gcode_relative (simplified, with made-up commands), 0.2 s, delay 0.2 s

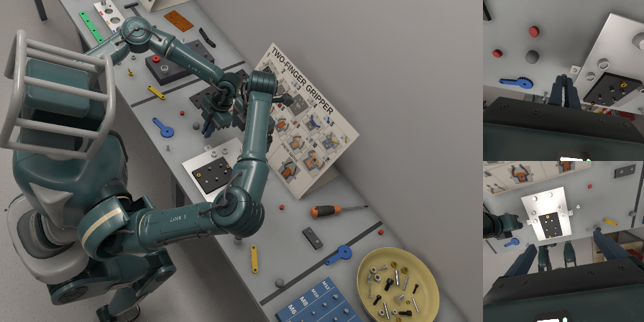R 442 -173 1086, 0 0 -100, 0 -100 0, 110. L 454 29 860, -31 1 -95, -1 -100 -1, 7. Base. Camera -42 -629 1995, 39 38 -84, 81 -57 13

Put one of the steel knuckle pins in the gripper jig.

T2 G91 G1 X8.1 Y-22.3 Z0.1 A0.0 B0.0 C0.0 S0.0
